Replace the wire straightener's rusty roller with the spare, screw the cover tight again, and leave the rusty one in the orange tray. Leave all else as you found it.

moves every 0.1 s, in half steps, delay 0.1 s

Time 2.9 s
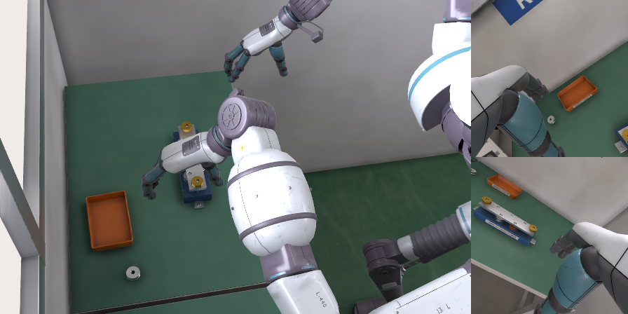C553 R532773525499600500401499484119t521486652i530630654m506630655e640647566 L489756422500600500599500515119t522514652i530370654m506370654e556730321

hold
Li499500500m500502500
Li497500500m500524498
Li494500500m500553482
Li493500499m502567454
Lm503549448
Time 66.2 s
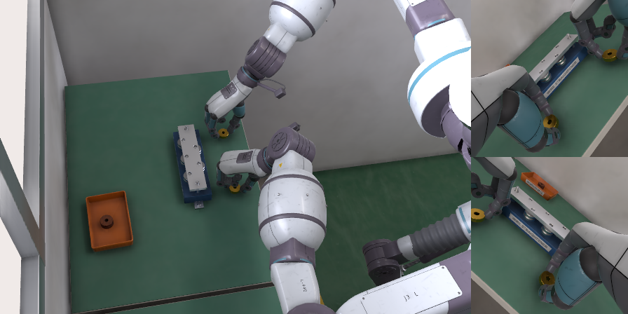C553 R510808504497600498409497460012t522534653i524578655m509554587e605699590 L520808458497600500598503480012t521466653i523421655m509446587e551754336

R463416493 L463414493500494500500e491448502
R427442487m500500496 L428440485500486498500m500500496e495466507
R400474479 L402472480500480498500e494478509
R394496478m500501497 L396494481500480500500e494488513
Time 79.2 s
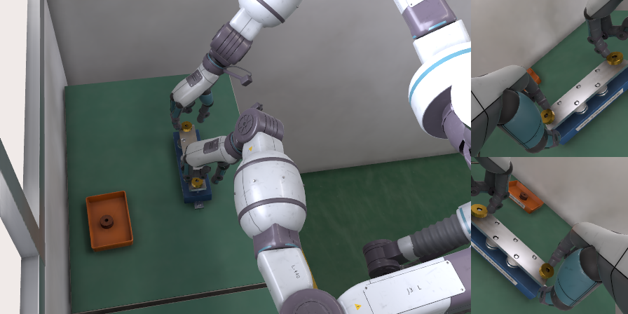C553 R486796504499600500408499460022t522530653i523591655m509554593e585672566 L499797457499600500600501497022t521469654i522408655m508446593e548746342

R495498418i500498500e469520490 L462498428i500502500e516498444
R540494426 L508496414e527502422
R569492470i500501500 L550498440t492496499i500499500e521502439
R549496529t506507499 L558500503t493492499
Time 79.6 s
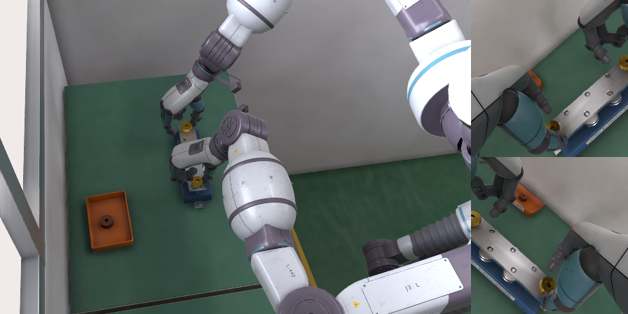C553 R484797495500600500408500460025t517524654i523585655m509554593e579674564 L492797451500600500600500497026t526476654i522415655m508446593e549746337

R505502580t501502500 L538502572t499498500
R458504576 L492502590e473498580
R428506536i499491499 L452504564i501511499e480494563
R449502470i500493499e450500462 L442500495i501507499e497494506
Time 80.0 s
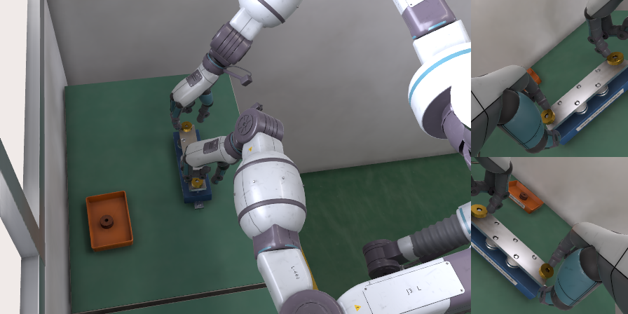C553 R486796504499600500408499460021t522531654i522591655m509554593e585674568 L499797457499600500600501497022t521469654i522408655m508446593e548747342

R495498418i500498500e466516486 L463498426i500502500e516498444
R542496424e499520514 L508498412e525502419
R569492470t506504499i500501500 L549498442t492497499i500499500e521500441
R549496529t506507499 L558500503t490492498
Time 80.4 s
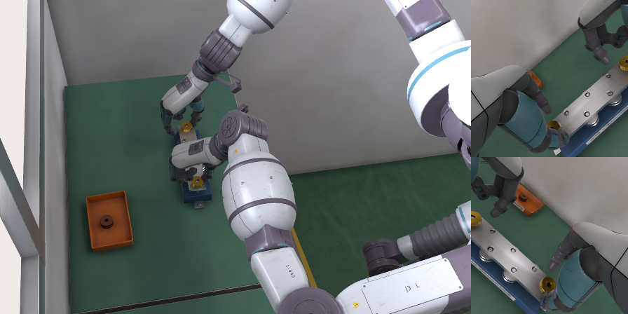C553 R484797495500600501408500460024t517525654i523585655m509554593e580676565 L492797451500600500600500497026t530476655i523415655m508446593e549746337

R504502580t501502500 L538500572t498498499
R458504576 L492502588
R428508536t499499500i499491499 L452504562t501501500i502511499e480496561
R449502470i500494499 L442502495e497490508
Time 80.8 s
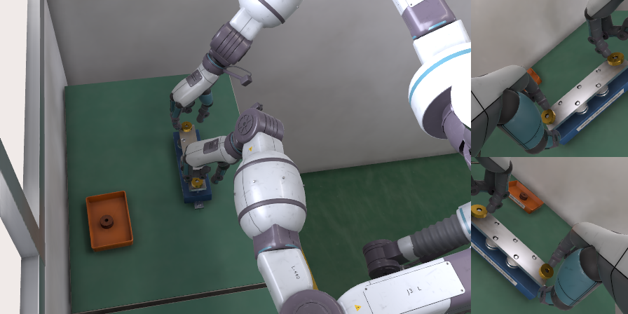C553 R486796504499600500408499460021t522531654i523590655m509554593e586676569 L499796457499600500600501498022t521469653i522408655m508446593e548747342

R495496418i500499500 L462498428i500502500e516492446
R543494422 L508498412
R571492470 L550496440t492497500i499499500
R549496531t506507500e549506542 L558500503t490492499
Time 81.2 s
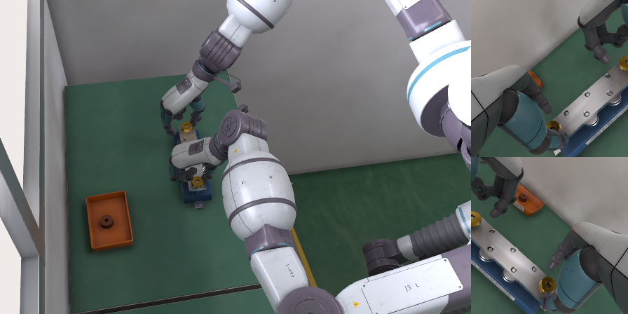C553 R484797495500600500408500460025t517524654i523586655m509554593e579674563 L492797451500600500600500497026t529476654i523415655m508446593e549746337

R504504580t502502500 L537502574t498498500e480498555
R456504575 L492502588
R428508536t499500500i499491499e461484460 L452504562t501500500i501510499
R449504470e454514475 L442502495t501500500i501507499
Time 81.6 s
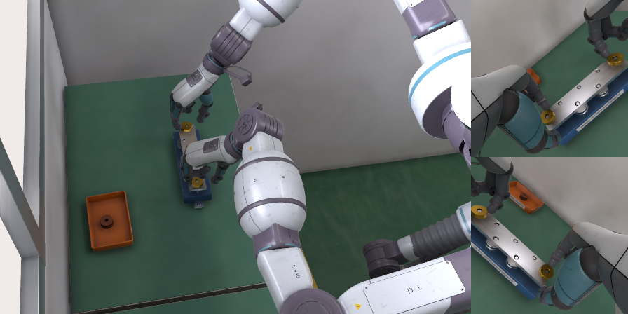C553 R484796505499600500408499460020t522530653i523588655m509554593e582672564 L497797459499600500600501497021t520470653i522411655m508446593e547746345

R495498418i500499500e468518488 L464498428i500502500
R542496426 L510498412
R571492470t507504500 L550498440
R551494530t508507500 L557500502t491492498
